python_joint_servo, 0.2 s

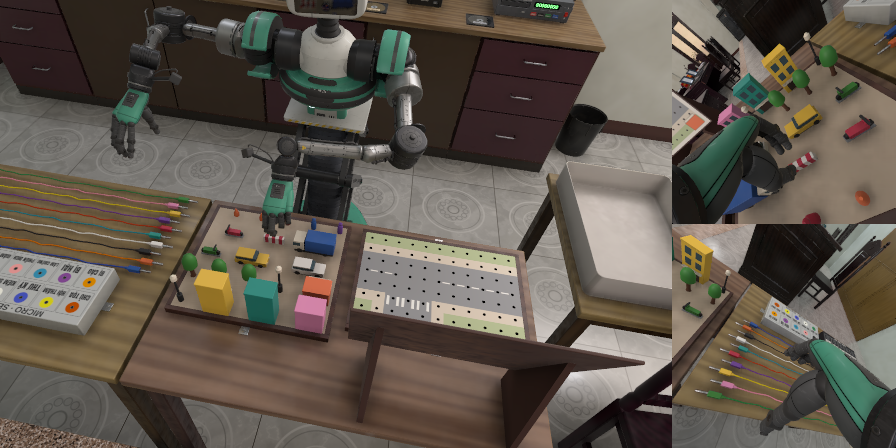R joints 85 98 -65 119 77 -68 35, 460 -422 1023, 1 0 -100, 98 -17 1, 96, tips 15 -12 123, 21 106 124, 4 106 125, -13 107 122, -28 104 102. L joints 78 19 -77 95 35 -87 73, 552 -27 889, 1 0 -100, -100 -3 -1, 22, tips 15 -28 124, 23 -65 126, 7 -66 125, -10 -40 66, -21 -39 60. Torso joints 227. Base. Camera 1331 264 1790, -67 -10 -73, -21 98 5
right.servo_j([1.481, 1.703, -1.129, 2.077, 1.338, -1.185, 0.608])
right.gripper.move(0.096)
right.move_thumb(0.015, -0.012, 0.123)
right.move_index(0.021, 0.106, 0.124)
right.move_middle(0.004, 0.106, 0.125)
right.move_ring(-0.013, 0.107, 0.122)
right.move_little(-0.028, 0.104, 0.102)
left.servo_j([1.362, 0.329, -1.346, 1.657, 0.619, -1.513, 1.280])
left.gripper.move(0.022)
left.move_thumb(0.015, -0.028, 0.124)
left.move_index(0.023, -0.065, 0.126)
left.move_middle(0.007, -0.066, 0.125)
left.move_ring(-0.010, -0.040, 0.066)
left.move_little(-0.021, -0.039, 0.060)
torso.move(0.227)
base.move(0.000, 0.000, 0.000)

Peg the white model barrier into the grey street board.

left.servo_j([1.344, 0.325, -1.357, 1.646, 0.598, -1.493, 1.288])
left.move_index(0.023, -0.066, 0.126)
left.move_little(-0.021, -0.039, 0.059)
